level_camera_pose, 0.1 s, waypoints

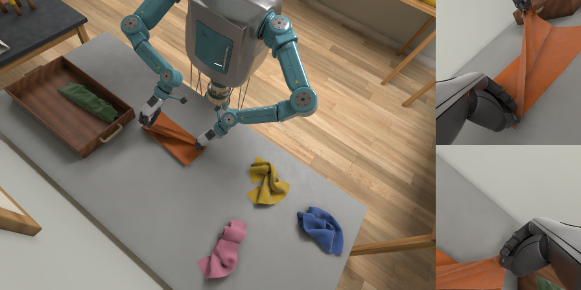R -186 877 564, -12 99 -11, -72 -16 -68, 0, tips 15 42 122, 21 55 124, 4 55 124. L 44 974 525, -9 99 11, 79 0 62, 6, tips 15 -36 125, 22 -57 125, 4 -57 125. Base. Camera 1792, 10 87 48, 99 -12 0
R453719391488599489428484432000t500500500i500500500m500500500 L511743381491599511579500562006t500500500i500500500m500500500 B500500500

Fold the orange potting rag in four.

R452722385t501506498i500494498m500499500 L511744381491599511579500562007i499500500m499498500
